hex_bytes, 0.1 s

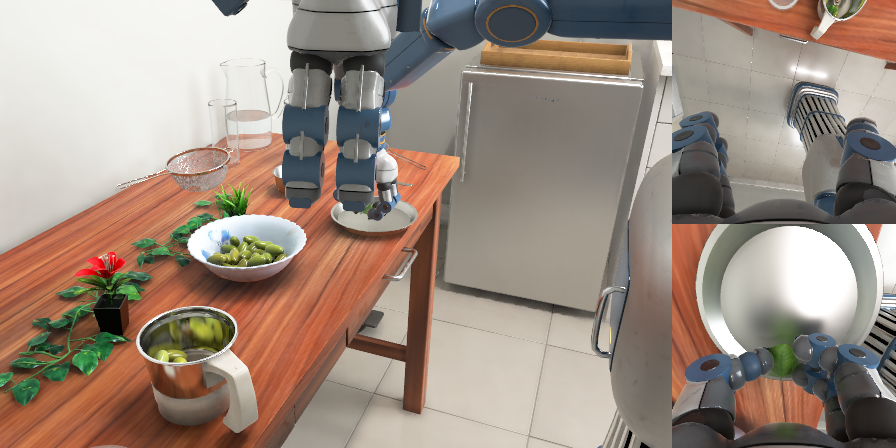R 57 471 1056, 0 100 0, 92 0 -40, 16, tips 0 -21 108, 16 17 109, -16 18 110. L 6 127 401, 0 100 0, 14 0 99, 115, tips 0 72 116, 15 -71 117, -15 -71 117. Camera 512, 0 43 90, 100 0 0

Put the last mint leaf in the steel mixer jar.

7FD7F6798800800800FE080080E7FB800800800800800800800800800800800800000800800800800800800800800800
